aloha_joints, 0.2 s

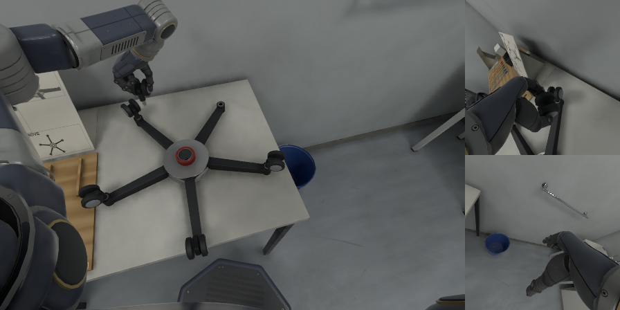R joints 75 86 -45 90 78 -98 8, 463 -426 384, 0 0 -100, 100 0 0, 96, tips 15 -12 123, 21 106 124, 4 106 125, -13 107 122, -28 104 102. L joints 34 93 -104 60 69 -99 121, 582 366 170, 0 0 -100, 11 -99 0, 41, tips 15 -18 124, 24 -74 125, 6 -74 126, -10 -42 56, -22 -41 51. Torso joints 574. Base. Head 9 58. Camera 102 10 641, 52 8 -85, 16 -99 0
[0.593, 1.631, -1.819, 1.048, 1.199, -1.730, 2.119, 0.43, 0.015, -0.018, 0.124, 0.024, -0.074, 0.125, 0.006, -0.074, 0.126, -0.010, -0.042, 0.056, -0.022, -0.041, 0.051, 1.316, 1.504, -0.793, 1.579, 1.361, -1.708, 0.140, 1.00, 0.015, -0.012, 0.123, 0.021, 0.106, 0.124, 0.004, 0.106, 0.125, -0.013, 0.107, 0.122, -0.028, 0.104, 0.102, 0.574, 0.000, 0.000, 0.000, 0.158, 1.012]

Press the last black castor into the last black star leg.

[0.597, 1.632, -1.818, 1.055, 1.199, -1.730, 2.122, 0.28, 0.019, -0.060, 0.109, 0.021, -0.051, 0.119, 0.005, -0.051, 0.117, -0.011, -0.042, 0.056, -0.021, -0.041, 0.051, 1.318, 1.504, -0.792, 1.582, 1.362, -1.709, 0.142, 1.00, 0.015, -0.012, 0.123, 0.021, 0.106, 0.124, 0.004, 0.106, 0.125, -0.013, 0.107, 0.122, -0.028, 0.104, 0.102, 0.574, 0.005, 0.002, -0.114, 0.158, 1.012]
